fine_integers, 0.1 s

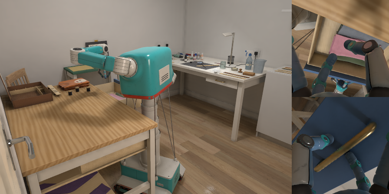R 377 -367 706, 46 82 -34, 16 31 94, 32, tips 0 -24 123, 96 0 108, 0 22 122, -97 0 108. L 380 0 940, -1 0 -100, 79 62 -1, 21, tips 0 17 123, 96 0 109, 0 -17 123, -96 0 108. Base. Camera -637 1358 1383, 41 -84 -35, -90 -43 -2
37698,-36719,70639,5827,22871,15932,3172,0,-2354,12283,9636,0,10847,0,2158,12234,-9656,0,10828,38022,4,93996,-13716,-28211,52,2070,0,1707,12324,9602,0,10876,0,-1703,12321,-9636,0,10842,0,0,0

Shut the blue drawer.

39192,-33894,70662,5821,22886,15931,3646,0,-2360,12281,9591,0,10908,0,2658,12434,-9655,0,10841,38051,23,93986,-13716,-28209,59,2101,0,1752,12278,9647,0,10873,0,-1636,12307,-9629,0,10849,0,0,-7
